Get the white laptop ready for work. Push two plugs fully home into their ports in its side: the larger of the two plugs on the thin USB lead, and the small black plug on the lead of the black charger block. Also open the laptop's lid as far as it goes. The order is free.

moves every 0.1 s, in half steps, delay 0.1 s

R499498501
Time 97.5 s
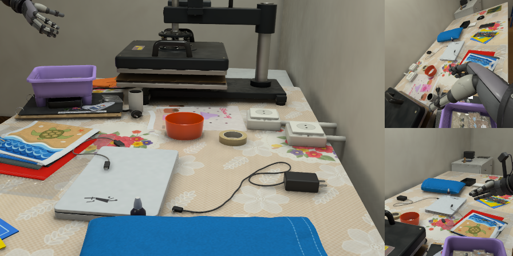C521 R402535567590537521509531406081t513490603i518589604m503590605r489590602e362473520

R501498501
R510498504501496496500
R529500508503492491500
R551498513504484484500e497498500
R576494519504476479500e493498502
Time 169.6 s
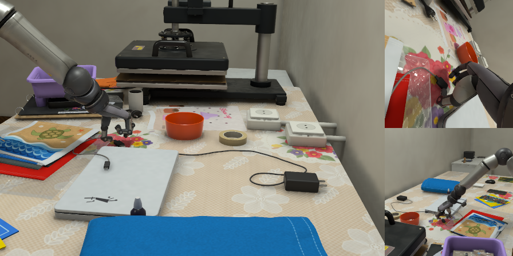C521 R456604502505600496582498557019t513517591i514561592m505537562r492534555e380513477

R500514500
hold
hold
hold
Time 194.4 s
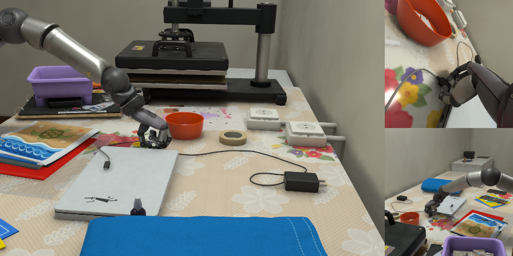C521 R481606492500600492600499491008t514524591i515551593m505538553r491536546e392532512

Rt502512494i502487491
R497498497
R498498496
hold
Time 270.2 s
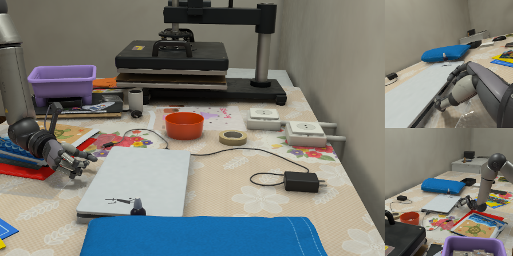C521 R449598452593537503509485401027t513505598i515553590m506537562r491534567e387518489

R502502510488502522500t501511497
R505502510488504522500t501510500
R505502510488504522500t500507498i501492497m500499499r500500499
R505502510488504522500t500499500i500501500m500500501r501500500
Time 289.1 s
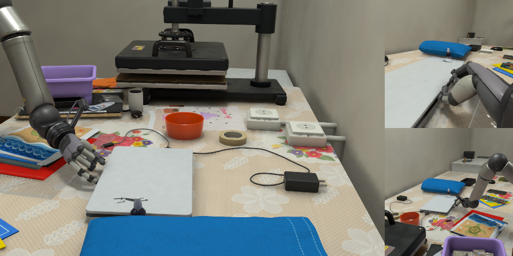C521 R456601454580560496510480403000t514523590i517532557m505537562r490586603e386517498

R496508504477494536500
R497508503478496535500
R499508504481496532500
R500506503484498529500
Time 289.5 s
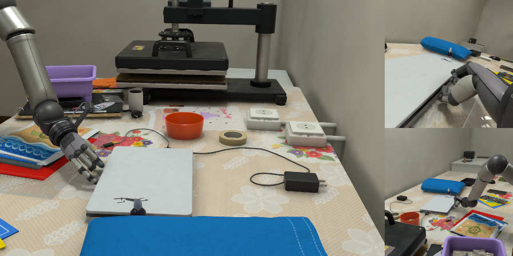C521 R456603454567574490518471406000t514523590i517532557m505537562r490586603e386519506

R501504501489498520500
R503500503495500511500
R504498501
R504498501
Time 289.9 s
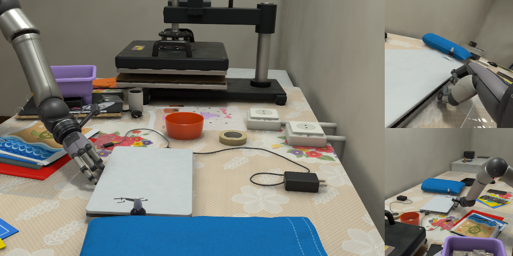C521 R456604454560579487521468408000t514523590i517532557m505537562r490586603e386521510

R503496500503502500500
R500494500506500500500
R500494500508500500500
R499492499511500500500
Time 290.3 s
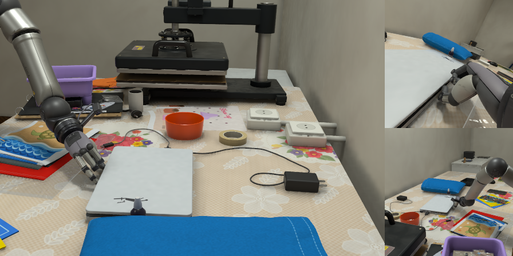C521 R456603454560579488521470407000t514523590i517532557m505537562r490586603e386521511

R500492500511500500500r500501499
R500492500511500500500r500501500
hold
hold
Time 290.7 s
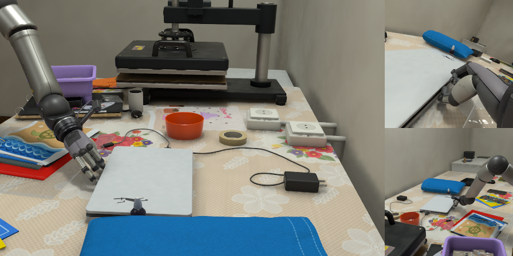C521 R457603454560580493521476405000t513522591i517532557m505537562r490587602e385518507

Rr499500500
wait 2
R499494501504500498500r499499499
R499492499506500500500
R499492499508500500500r500499500
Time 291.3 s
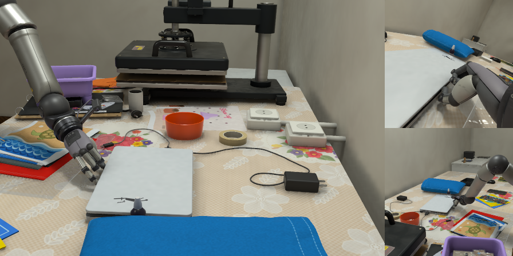C521 R457603454560580493521476405000t512522591i517532557m505537562r489587602e385518507

R499490499508500500500
hold
Rr501501501
hold
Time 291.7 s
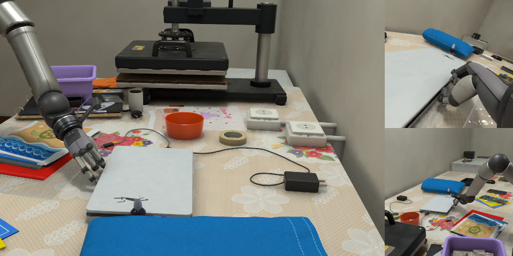C521 R457602454560580496521480404001t512521592i517532557m505537562r489586602e384517505

Rr502501502
hold
Rr501499501
Rr500497499
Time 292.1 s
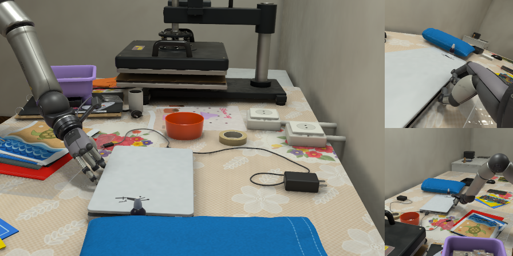C521 R457602454560580496520480404001t512521592i517532557m505537562r490588603e384517505

R499494501504500498500
R499492501506500500500r499499499
R499490501508500500500r498500499
R497490500508500500500r497500499
hold
